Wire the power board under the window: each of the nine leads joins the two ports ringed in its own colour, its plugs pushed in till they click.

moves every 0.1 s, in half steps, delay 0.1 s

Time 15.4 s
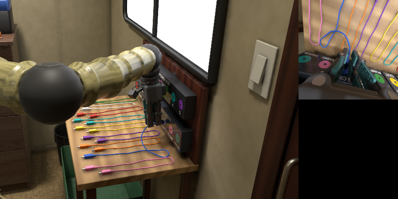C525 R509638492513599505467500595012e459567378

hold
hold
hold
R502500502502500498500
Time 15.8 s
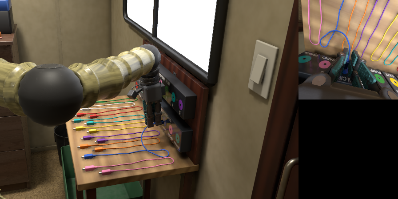C525 R509638492513599505467500595012e459567378

R506498502
R508498504
R512498504
hold
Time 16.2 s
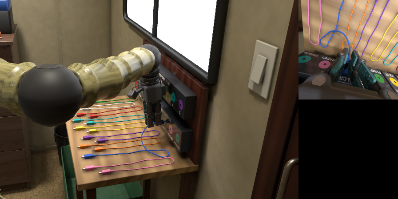C525 R509638492513599505467499594012e459567378

hold
R506496502500502500500
R502496500498502504500
R502494500498500506500
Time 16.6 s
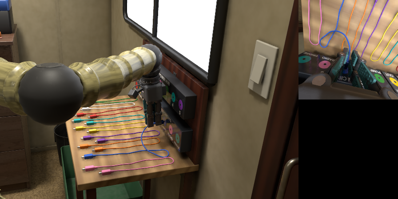C525 R509637492510599504468499595012e459567379

R502494502498500506500
R504496502
R506498502
R508498502
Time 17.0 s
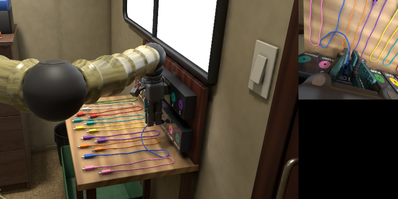C525 R509637492507600503468499595012e460566380

R510498504
hold
hold
R512498502
hold
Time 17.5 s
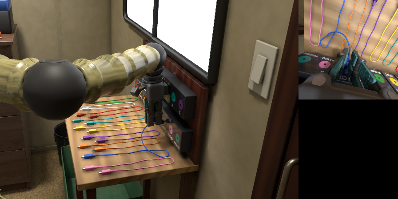C525 R509637492506600503468499595012e460566381

R512498504502502498500
hold
hold
R506498502502500496500
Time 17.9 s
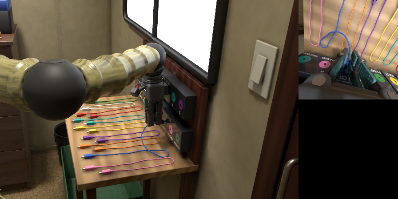C525 R509637492507600503468499595012e460566380

R502500500504502492500
R500502500504502490500
R502500500502500490500
R504500502
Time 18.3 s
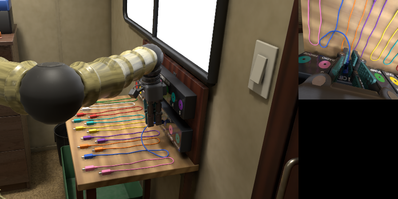C525 R509637492512599505468499595012e459567378

R508498504
R510498504
R512498504
hold
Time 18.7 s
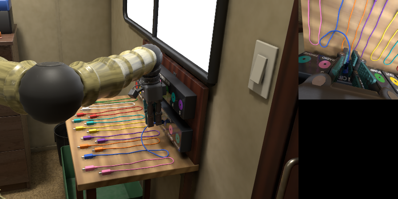C525 R509637492511599505468499595012e459567379

hold
R514498504
R514498504502502498500
R516498504
hold
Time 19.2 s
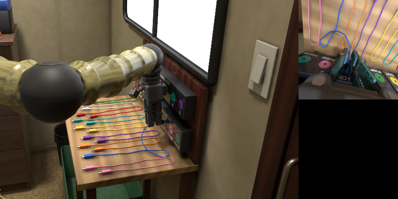C525 R510637492510599505469499595012e459566379

hold
R512500504
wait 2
R514498504
R516498504502502498500
R516498506
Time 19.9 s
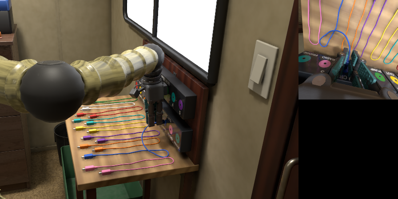C525 R510637492510599505469498595012e460566380

hold
R516498504
hold
hold
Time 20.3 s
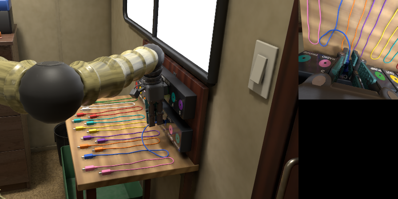C525 R511637492511599506469497595012e459567379

hold
hold
R504500502
R498500500496500502514
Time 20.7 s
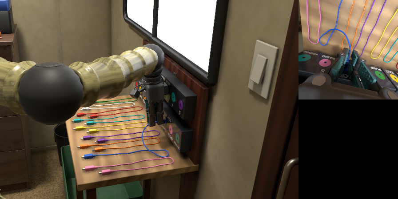C525 R511637492512599507469497595012e459567378

hold
hold
R498498502
R496496502
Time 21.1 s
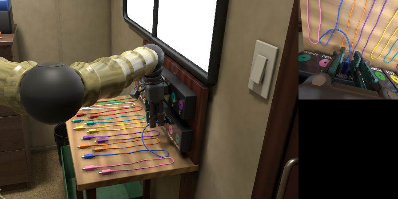C525 R511637492511599506469498595026e459567379

R490488498
R482476493
R466454485500492500500
R455432477500478500500
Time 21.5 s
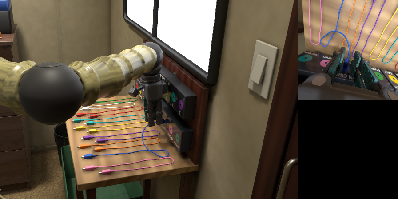C525 R508634491511599506468498595026e457567376

R451414467498454500500
R455404459498434502500
R465408455498418502500
R473418453498410502500
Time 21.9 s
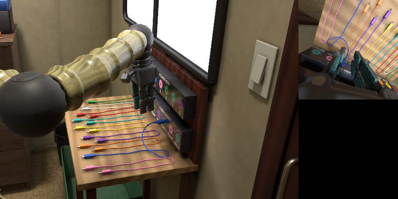C525 R498615483509599509436499576026e450571366

R477436453496404500500
R477452453496402500500
R477470451498400500500
R478484449498400500500
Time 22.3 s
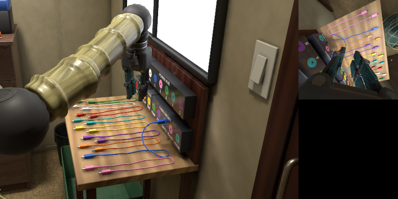C525 R494603473502599511401500516026e445576360

R478500449496402500500
R477512451496402500500
R477526453498400500500
R477546451498402500500
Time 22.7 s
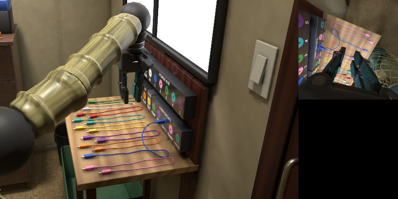C525 R489604462496600508416501446026e440583355

R478562449498402500500e467538473
R477576451498402498500
R477584453498404498500
R479592457500410498500
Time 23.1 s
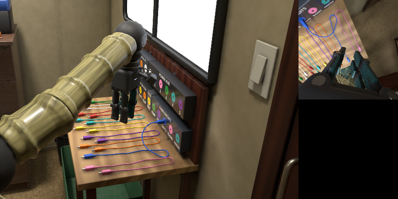C525 R484618452493600503473501404026e431593348

R483598459500418500500
R487592468500436500500
R491582480500458498500
R494560492500478498500
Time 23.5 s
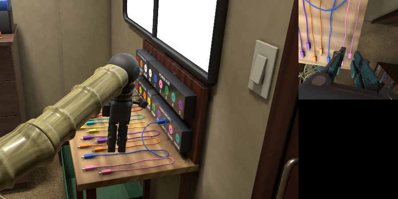C525 R481638444493600499526501403026e423600343

R496540498
R498518502
hold
hold
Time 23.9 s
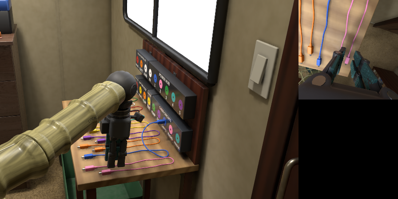C525 R481646443493600498532501405026e422600343

hold
hold
R500506498498500500495
R502512496
R502524494
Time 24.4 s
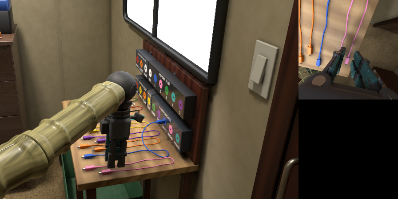C525 R481647443493600498532500405021e422600343

R502530494500502502500
R500526498
R500516500
R498508500
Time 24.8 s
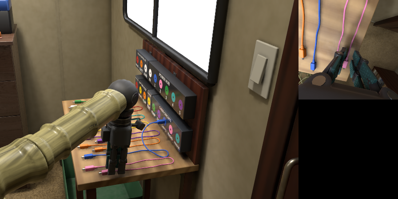C525 R481653442492600498531500405021e422600342

hold
hold
R500498502500500500479
hold
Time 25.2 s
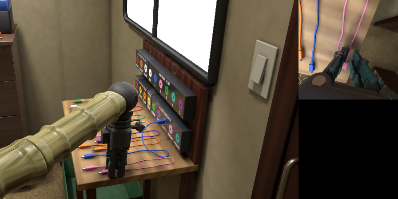C525 R481653442492600498531500405021e421600342

hold
hold
hold
hold
R498488500
